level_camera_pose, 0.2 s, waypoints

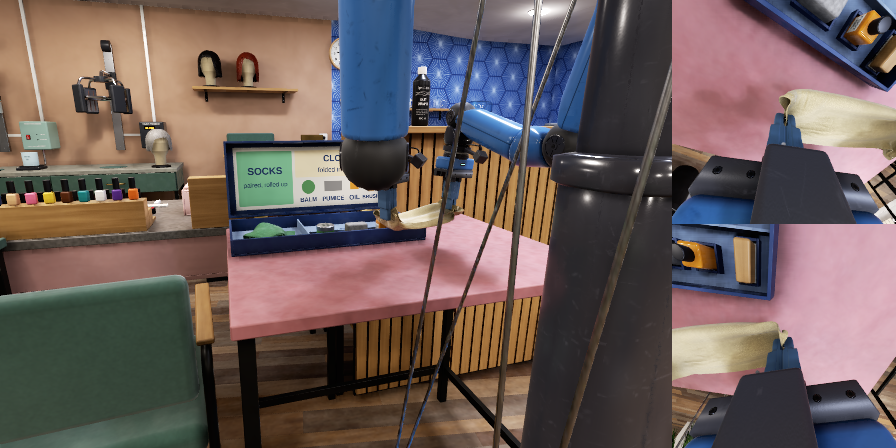R 299 197 992, -8 100 -3, 83 8 55, 3. L 121 197 872, 6 100 7, 83 -9 55, 4. Base. Camera 309, 0 25 97, 100 0 0
R575549498492600497583508555003 L530549468506600507583491555004 B500500500

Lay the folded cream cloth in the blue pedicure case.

R566549507489599505587508549000 L521549479504599512586490549000
